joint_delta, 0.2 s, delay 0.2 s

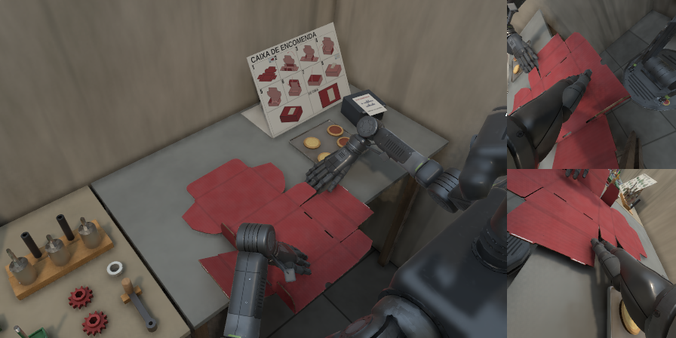R joints 37 29 -14 60 72 -88 -81, 509 -291 825, 1 6 -100, 20 98 6, 29, tips 56 104 75, 27 144 97, 4 153 103, -17 145 97, -40 123 85. L joints 28 28 -37 114 58 -97 -38, 341 106 876, 0 23 -97, 2 97 23, 28, tips 56 -104 74, 26 -141 101, 4 -153 102, -18 -145 97, -40 -123 85. Torso joints 351. Base. Camera -52 499 1838, 55 -44 -71, -62 -78 0

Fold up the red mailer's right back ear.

R499500501501501500500501t500500500i500500501m500501498r500500500 L566458489366469523486499t500500500i500497496m500500500r500501500l500500500 B500500500
